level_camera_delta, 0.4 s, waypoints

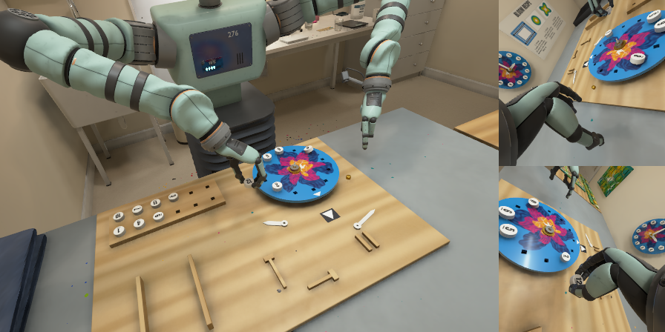R -42 388 439, -1 100 1, 96 1 -29, 16, tips 13 24 104, 17 54 105, 3 53 105. L 262 401 588, 0 100 0, 28 0 96, 48, tips 13 2 103, 12 -80 105, 5 -37 62. Base. Camera 480, -7 62 78, 99 10 0

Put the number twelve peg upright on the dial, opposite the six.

R612503509500500499485t501515495i499491497m501494498 L501500500500500500499t500500500i500500500m500500500 B500500500
